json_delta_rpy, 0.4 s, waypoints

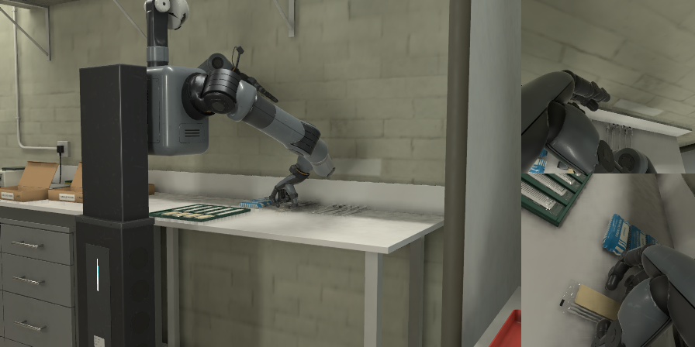R 610 -43 10, -2 0 -100, 10 100 -1, 21, tips 17 20 108, 26 72 109, 6 43 75, -13 40 66. L 592 22 418, 7 -86 -51, -90 -28 35, 96, tips 17 13 122, 29 -106 123, 6 -107 125, -18 -107 121. Base. Camera -1078 -1301 308, 77 63 -8, 63 -78 0

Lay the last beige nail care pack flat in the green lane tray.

{"right": {"position": {"x": -0.8, "y": -1.0, "z": -8.4}, "rotation": {"roll": -0.3, "pitch": 0.8, "yaw": -0.4}, "thumb": {"thumb_x": -0.1, "thumb_y": -0.5, "thumb_z": 0.0}, "index": {"index_x": -0.2, "index_y": 0.8, "index_z": -0.3}, "middle": {"middle_x": 0.0, "middle_y": 0.5, "middle_z": -0.6}, "ring": {"ring_x": -0.2, "ring_y": -0.1, "ring_z": -0.7}}, "left": {"position": {"x": -0.2, "y": 0.3, "z": 0.1}}, "base": {"forward": 0.0, "left": -0.1, "turn_left": 0.0}}
